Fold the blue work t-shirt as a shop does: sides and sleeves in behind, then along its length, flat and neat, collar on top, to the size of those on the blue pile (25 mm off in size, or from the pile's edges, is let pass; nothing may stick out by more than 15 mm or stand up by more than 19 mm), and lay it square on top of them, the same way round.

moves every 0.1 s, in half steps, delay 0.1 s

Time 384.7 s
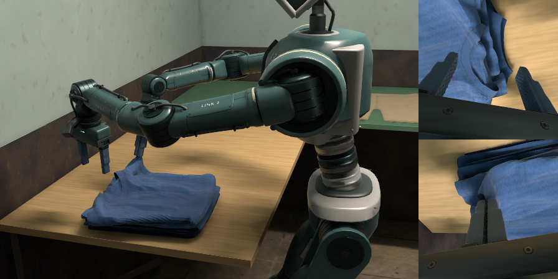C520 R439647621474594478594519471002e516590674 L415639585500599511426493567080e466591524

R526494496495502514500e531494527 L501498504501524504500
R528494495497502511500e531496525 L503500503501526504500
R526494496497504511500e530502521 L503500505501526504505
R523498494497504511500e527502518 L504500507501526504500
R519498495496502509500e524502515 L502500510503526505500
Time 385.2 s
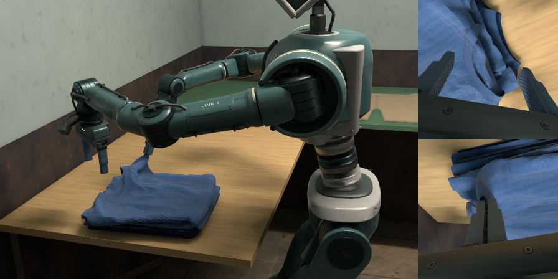C520 R446645620463590476590528466002e524590681 L415639586499599512444490582085e466591523

R514498497498500507500 L505500511503524505500
R510498498497500505500 L505502513501524504504
R505500497 L506502517501526504500
L507502519501526506503
L509502518501524506500
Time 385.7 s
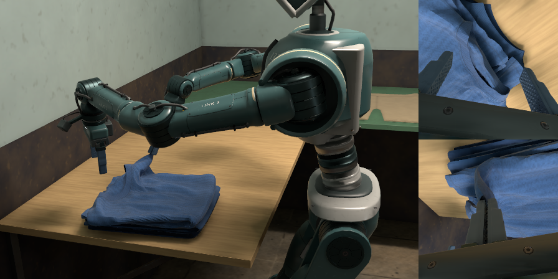C520 R449645619458587474588532465002e529590683 L417639590497599514466486593092e466591524

L509502518501524504500
L507502521503526503500
L508502523503526503504
L510504522501524506500
L510504522501524506500
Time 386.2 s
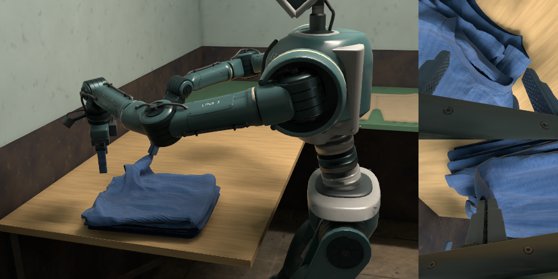C520 R449645619459587474588532465002e529590683 L419640596496599517491483598096e467591527

L509506520501522504500
L507506519500518502503
L506504517502514501500
L505502513503512503500
L504504509500510502500
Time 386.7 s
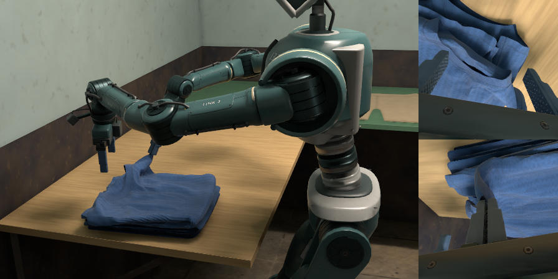C520 R449645619459587474588532465002e529590683 L421641600496598519508481598099e468592529

L504504507500508502500
hold
hold
hold
hold
R506500499500502502500 L500502502500500498500
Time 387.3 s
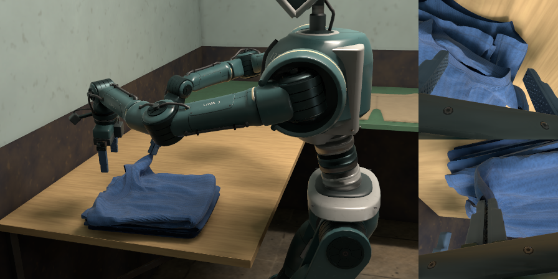C520 R449645619459587474588532465002e529590683 L422641601496598519511481598099e468592530

R512500497 L500504502
R517498494499502504500 L503506503499500496500
R523498492499502504500 L503508503499500496500
R524498490500502506500 L503508505499500496500
R527498491500502506500 L503508505497500497500
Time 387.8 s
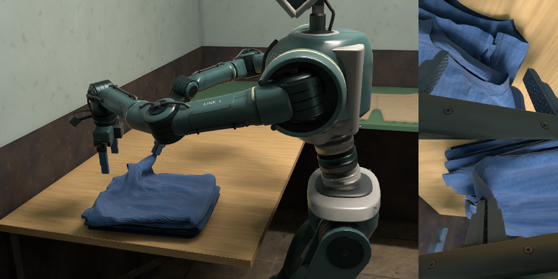C520 R453644617455586474587534464002e532591685 L422643602499598518511482598099e469592532

R527498491497502505500 L503508505497500497500
R525498492497504505500 L503510503499500496500
R524498490500504506500 L503510503499500494500
R524498490500502506500 L503510503
R519498493499502504500 L501506506499500496500
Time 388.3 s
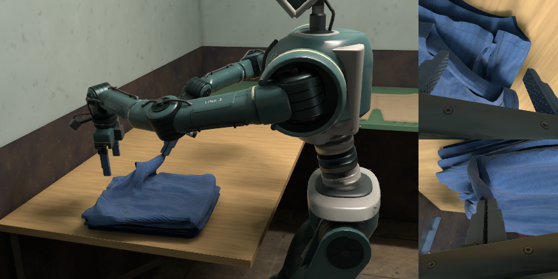C520 R460644615450583475584539461002e537592687 L423645603503599517510483598099e471591537

R513498495 L500504502
R507500496
hold
hold
hold
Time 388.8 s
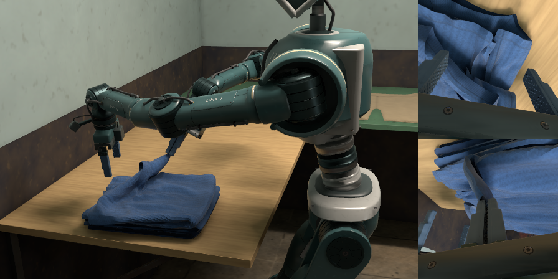C520 R462644614449582475583539460002e538592687 L423646604504599516510483598099e471590538

R500500500499500502500
hold
R500500500500500500500
hold
hold
hold
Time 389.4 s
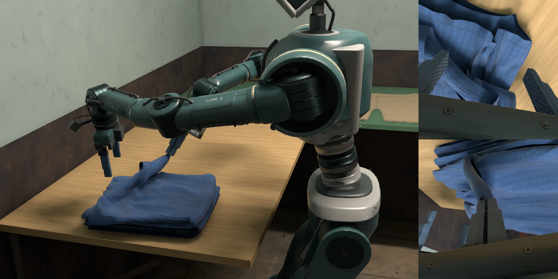C520 R462644614448582474583540460002e538592687 L423646604504599516510483598099e471590538

R500498500 L500502498500500500497
R502496500 L499504496
R503494497499500502500 L500506492498500500490
R505492497 L500506490498500500481
R505492497499502502500 L499508488498500500500
R505492497499502502500 L499510486496500501484
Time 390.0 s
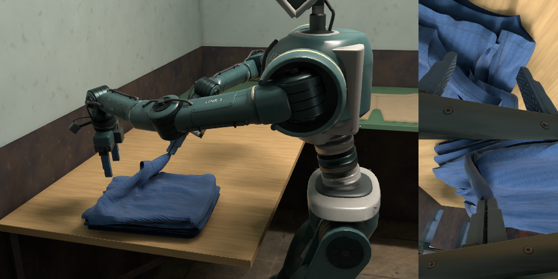C520 R463642613447581474582541459002e539592688 L423647602504599515510484598077e471592536

R505494497499500502500 L500512484
R506492499497500503500 L500514484496500501482
R505492497 L500514482496500501500
R505492497499500502500 L500514484496500501480
R503494497 L501516485496500501500
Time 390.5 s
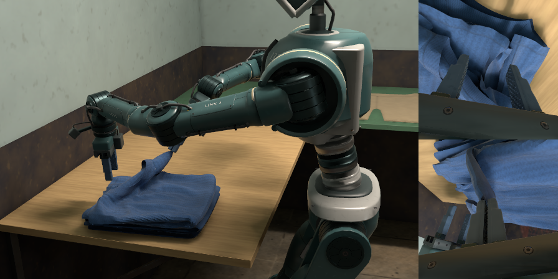C520 R464640612445579472581541458002e540592688 L423651597503599512510488599041e470594533

R504496499499500502500 L501516487496500501479
R502498500 L503516487496500501500
L503518489496500501489
L504518491496500501500
R500500500 L504518491498500500496
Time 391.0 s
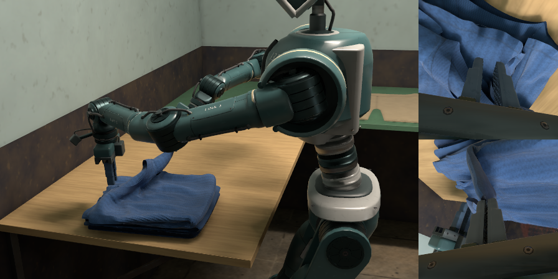C520 R465640612444578472580542458002e541592689 L424656594502600508510492599015e470597531

L504520493498500500500
L504520493498500500497
L505518495498500500500
L506518492496500501500
L511516493
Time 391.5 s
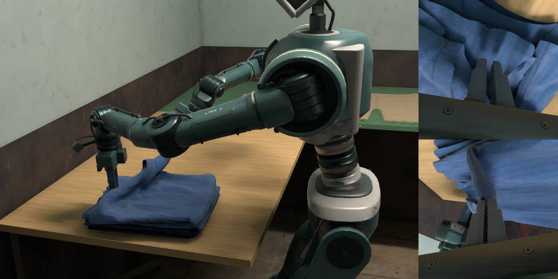C520 R465640612445578472580542458002e541592689 L425661592502600506510494599006e471600529

L513514495e497504486
L515510494e494506485
L515506494500500500503
L514504497500500500503
L512500499500500500497
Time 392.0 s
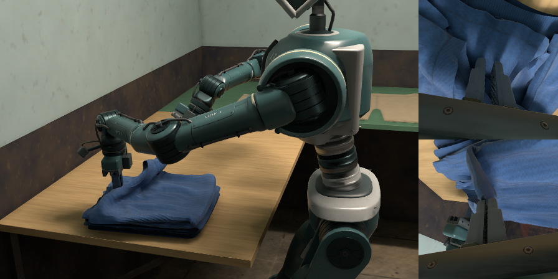C520 R465640612445578472581542458002e541592689 L429663591501600505510494599009e470602525

L510500498
L506502499
hold
L502500500
hold
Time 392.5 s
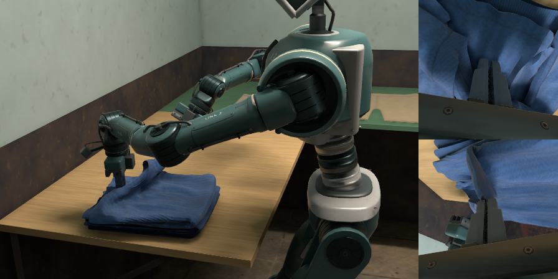C520 R465640612444578472580542458002e541592689 L430663591501600505511495599003e470602524

hold
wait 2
L501498504500500500507
L502494508500500500524
L503492512
L503490512498500500536
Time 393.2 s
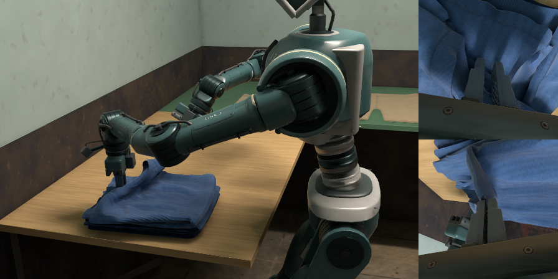C520 R465640612445578472580542458002e541592689 L431663591501600505511494599020e470602525

L503490514
L504490516500500500532
L508492515500500498500
L511494510499500496519
L516496504499500496500
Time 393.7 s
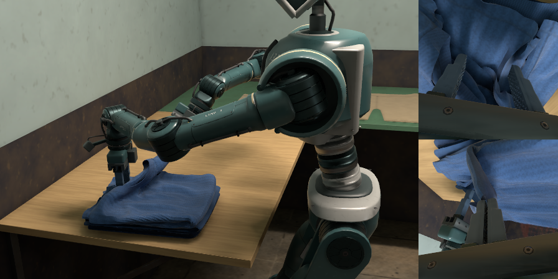C520 R465640612445578472580542458002e541592689 L432660595502600504511496599065e471601529

L519498501499500496505
L520500499499500496500
L520500497499500496500
L516500496
L510500498500500498500
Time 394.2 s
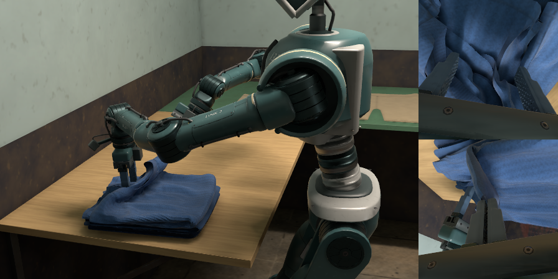C520 R465640612445578472580542458002e541592689 L437660595505600504510496599074e471602527

hold
L502500500
hold
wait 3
L498500499500502500496
L497500495500502502487
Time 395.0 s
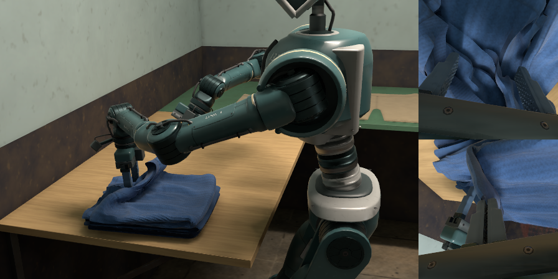C520 R465640612445578472580542458002e541592689 L438660595506600503511496599074e471602526

L494500491500504502500
L493502489500506502490
L493502487501506504490
L492502485499506504490
L492502485499508504490
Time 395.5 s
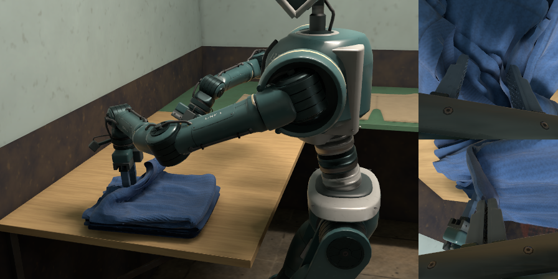C520 R465640612445578472580542458002e541592689 L436660592504600504515496599047e470603523

L492502485501508504490
L492502483500506502490
L494502483500506502490
L494502483500508502490
L495504481500508502482
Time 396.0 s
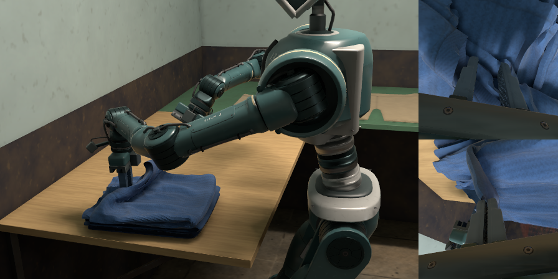C520 R465640612445578472580542458002e541592689 L435660588501600504521496598024e469603520

L496506484500508500500
L497510488500508500500
L499514494
L501516498
L502514500
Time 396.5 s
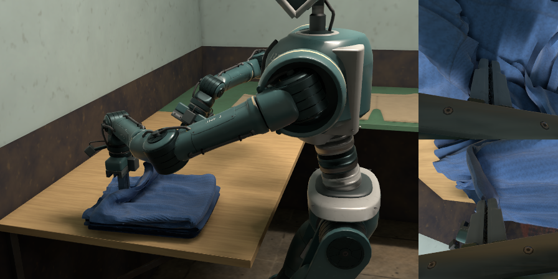C520 R465640612445578472580542458002e541592689 L434663585501600504528496596002e469604516

L502510500
L500506500
hold
hold
hold
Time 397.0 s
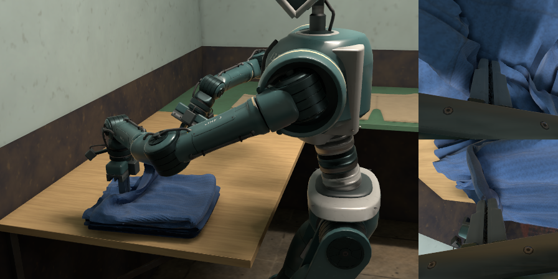C520 R465640612444578472580542458002e541592689 L434665585501600504528496596002e470605516

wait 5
L500502500
hold
hold
L500502500
L500504500
hold
hold
L502502501
L503502503
L503502505
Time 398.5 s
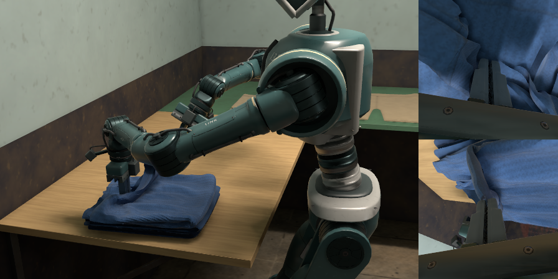C520 R465640612444578472580542458002e541592689 L434666585501600504527496596002e470605517

L504502507
L506502509
L507502511
L507502511
L507500511
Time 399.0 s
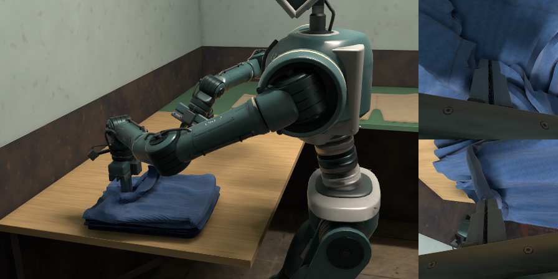C520 R465640612445578472580542458002e541592689 L435666587501600504528496596002e470605519

L507502511
L507502513
L507502513
L507500511
L507502511
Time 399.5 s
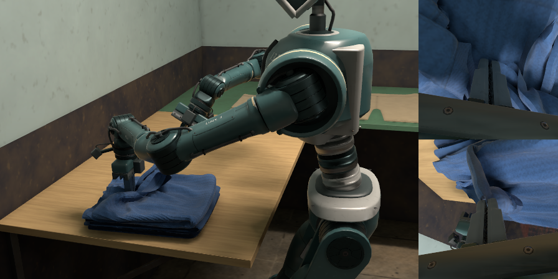C520 R465640612444578472580542458002e541592689 L437666590501600504528496596002e471605520

L507502511
L509502510
L509500512
L507502513
L507502511
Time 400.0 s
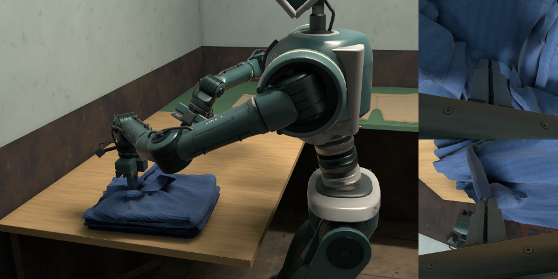C520 R465640612444578472580542458002e541592689 L439666593501600504528496596002e471606523

L506500509
L506502509
L504502507
L503502505
L501500504500500500500
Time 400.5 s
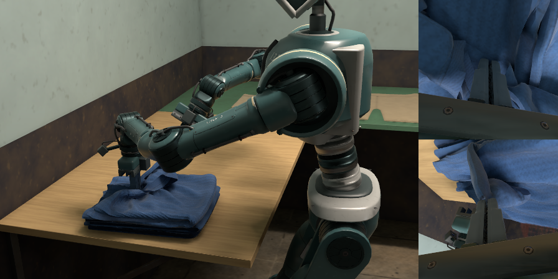C520 R465640612444578472580542458002e541592689 L441666594501600504528496596002e472606524

hold
L500502502
hold
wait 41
L500496500
L500492500
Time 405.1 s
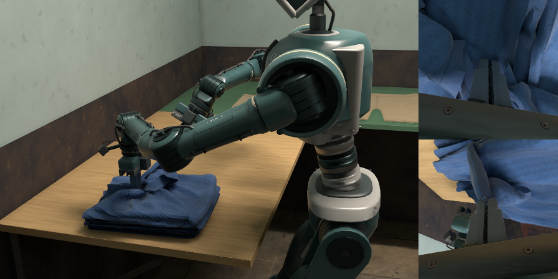C520 R465640612444578472580542458002e541592689 L441666595501600503528497596002e472606524

L498488500
L494484500500500500509
L488482501
L484484502500498500511
L481486505500496500500
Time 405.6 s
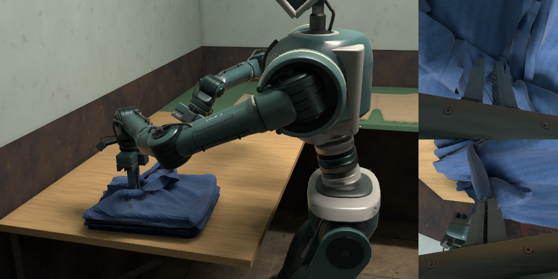C520 R465640612444578472580542458002e541592689 L439662595501600504527496596018e471603525

L477488506500496500508
L477490508
L477490508500498500516
L479488505500496500500
L481484505502496500527
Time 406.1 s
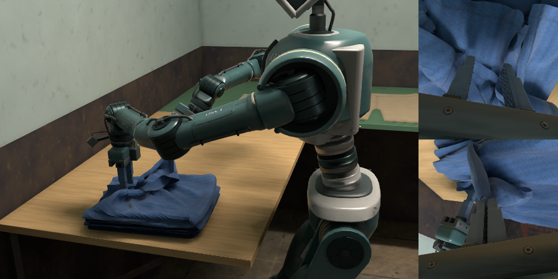C520 R465640612444578472580542458002e541592689 L433658597501600503524496597042e471600530

L482482502502496500500
L484480504500494500530
L486478503500494500500
L488476503502496500525
L490478500502496500500
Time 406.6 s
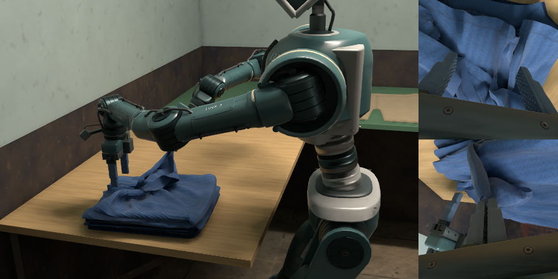C520 R465640612444578472580542458002e541592689 L429654598501600504520496598083e471597533

L494482500500496500513
L496486501
L498490500500498500500
L498494500
hold
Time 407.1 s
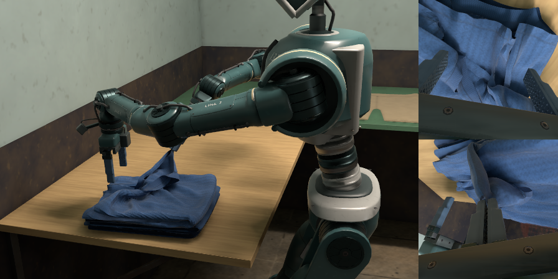C520 R465640612445578472580542458002e541592689 L427650598501600505517495598100e470594533

hold
hold
L502502501500500500496
L507504504500502500488
L512506507
L514508507498502500488
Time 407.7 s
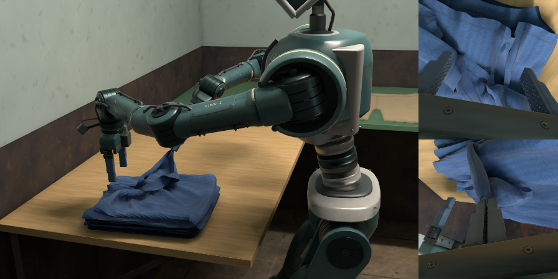C520 R465640612445578472580542458002e541592689 L429650599501600505518495598088e470595533

L518510508
L520512507498502500488
L522510507
L522510505498502500489
L522510505496504501500
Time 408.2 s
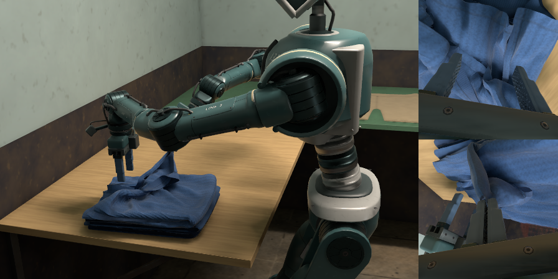C520 R465640612445578472580542458002e541592689 L433652600501600503520496598063e471597533

L524510504496504501495
L526508504
L525506500498502500494
L524506498498504500500
L522510499498504500496
